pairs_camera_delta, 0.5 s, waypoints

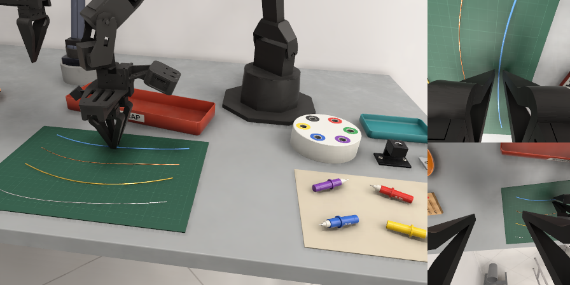R -331 -146 570, -5 87 49, 98 13 -12, 66. L -170 -3 600, -3 86 52, 8 -51 86, 11. Camera 326, 4 -86 -51

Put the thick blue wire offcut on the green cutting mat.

R: position x=+0 y=+0 z=+0 | L: position x=+1 y=-30 z=-18 rotation rx=+0.0 ry=+0.0 rz=-0.1 grip=+46
